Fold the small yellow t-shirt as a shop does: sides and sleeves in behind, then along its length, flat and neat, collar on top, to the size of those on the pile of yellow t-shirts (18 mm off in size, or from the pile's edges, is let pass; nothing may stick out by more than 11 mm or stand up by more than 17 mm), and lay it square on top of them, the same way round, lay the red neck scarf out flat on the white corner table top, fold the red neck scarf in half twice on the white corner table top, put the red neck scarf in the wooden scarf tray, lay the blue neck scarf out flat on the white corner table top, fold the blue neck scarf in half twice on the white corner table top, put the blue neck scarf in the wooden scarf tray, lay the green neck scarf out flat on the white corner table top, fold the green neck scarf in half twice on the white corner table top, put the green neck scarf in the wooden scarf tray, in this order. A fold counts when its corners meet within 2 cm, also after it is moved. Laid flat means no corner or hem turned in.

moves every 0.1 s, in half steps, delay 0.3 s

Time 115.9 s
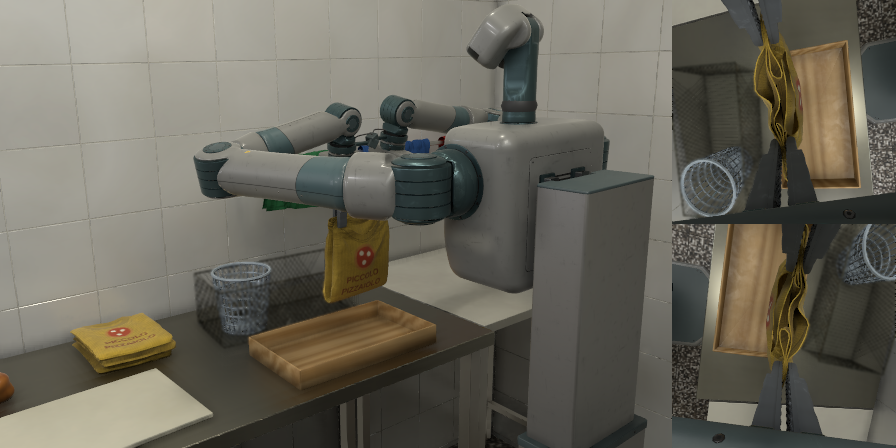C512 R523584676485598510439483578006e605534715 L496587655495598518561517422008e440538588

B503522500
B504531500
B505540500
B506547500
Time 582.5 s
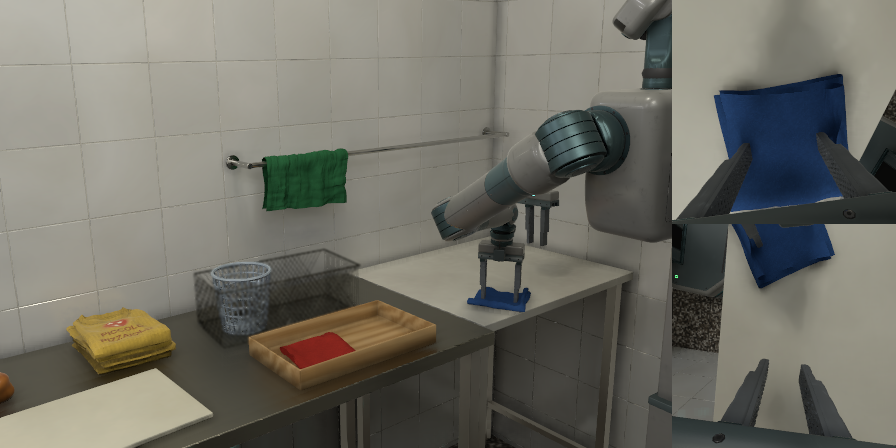C512 R655633771502600498441503580040e730540745 L617665730500600500591500458085e570583659

L489498489500548500500
L489498489500548500500
L489498489500548500500
L489498487500548500500
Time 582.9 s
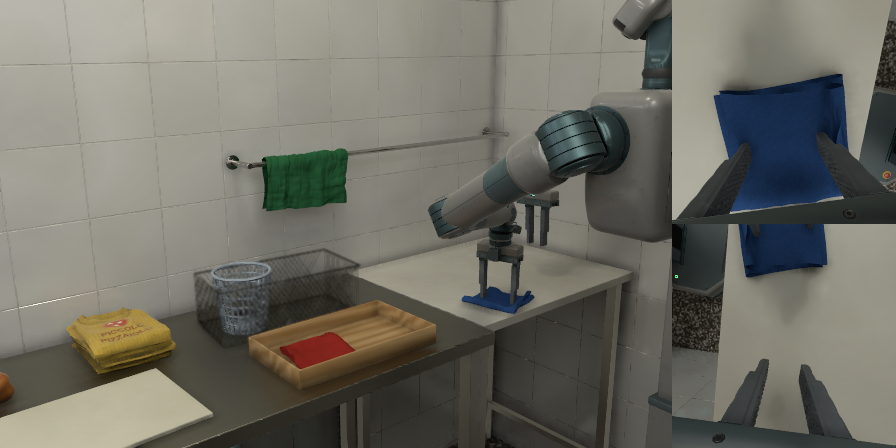C512 R655633771502600498441503580040e730540745 L615665728500600500577500436085e568582659

L489498487500548500500
L489498485500548500500
L489498483500548500500
L488498481500548500500
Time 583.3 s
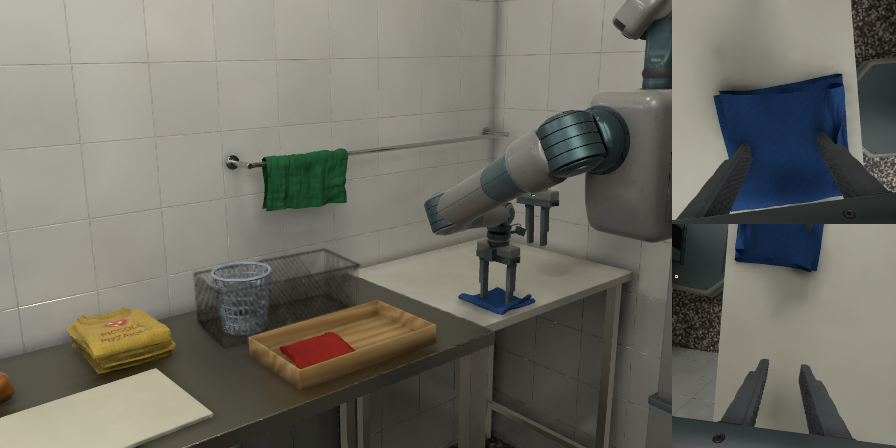C512 R655633771502600498441503580040e730540745 L613665727500600500557500418085e565580659

L488498481500548500500
L488498479500548500500
L486498479500548500500
L488498479500548500500
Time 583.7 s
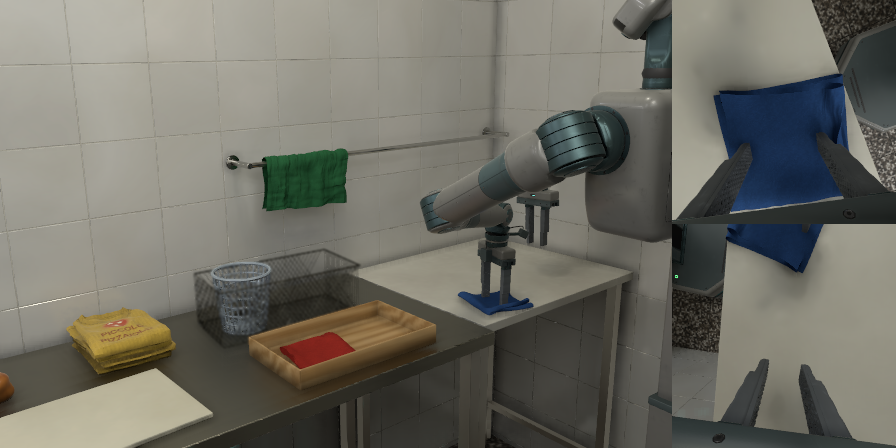C512 R655633771502600497441503580040e730540745 L612665725500600500533500405085e562578658

L488498479500548500500e482486498
L488498477500546500500e482486498
L490498477500546500500e482486496
L490498477500548500500
